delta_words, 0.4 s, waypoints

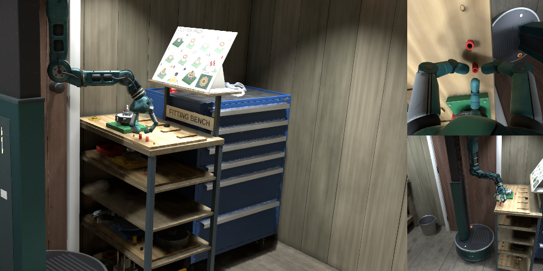R -235 517 2083, 0 100 -1, -100 0 -1, 26, tips 0 -21 136, 19 11 136, -19 11 136. Base. Camera 1395, 1 24 97, 100 -6 0

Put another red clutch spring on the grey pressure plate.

R left 1 down 8 away 1 tipaway 0 close 13t500506500i494497500m506497500 B500500500
